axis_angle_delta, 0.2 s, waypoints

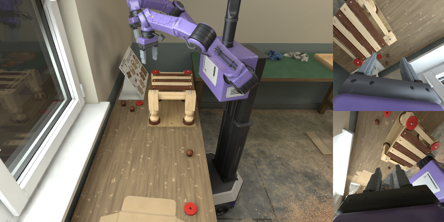R 477 -200 494, -10 31 -95, -88 -48 -6, 40. L 458 -73 430, 0 1 -100, 86 51 0, 66. Base. Camera 609 1022 897, -18 -78 -60, -98 22 0

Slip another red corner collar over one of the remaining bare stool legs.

right position: -0.1 -0.1 0.0
left position: -0.1 -0.1 0.0; rotation: 0.56 -0.30 0.77 0.1
base: -0.7 0.0 6.3
